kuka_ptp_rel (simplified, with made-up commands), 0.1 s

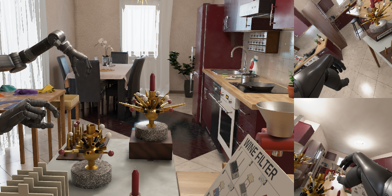R joints -48 44 30 144 -54 -24 115, 358 -356 1141, 92 9 -37, 39 -22 90, 25, tips 15 27 125, 24 67 126, 6 67 126, -10 40 66, -21 39 60. L joints 76 68 -50 107 74 -79 25, 487 333 1184, 9 -2 -100, -98 18 -9, 26, tips 15 -26 125, 21 -67 125, 4 -67 125, -12 -67 122, -28 -70 109. Torso joints 371. Base. Camera 397 -1275 1391, 26 94 -20, 96 -26 2

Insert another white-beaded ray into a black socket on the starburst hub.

R: PTP_REL {A1 4.21, A2 2.61, A3 -4.93, A4 -0.62, A5 1.09, A6 -3.49, A7 -1.97}
R: GRIP(26.5)
L: GRIP(25.5)
